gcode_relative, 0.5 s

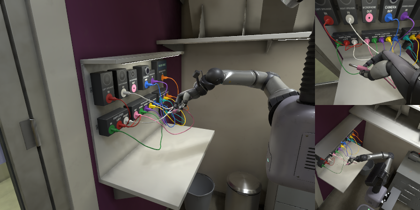R 451 -154 282, 26 67 -70, 85 -50 -17, 3, tips 12 28 105, 13 49 106, 6 38 53, -9 36 47. Base. Camera 192 539 534, 43 -85 -30, -90 -44 -4

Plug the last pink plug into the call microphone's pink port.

G91 G1 X19.9 Y-7.8 Z35.0 A-11.2 B-7.9 C-14.1 S0.6
M100 (thumb) 0.0 -1.9 1.0
M100 (index) -0.3 2.0 1.0
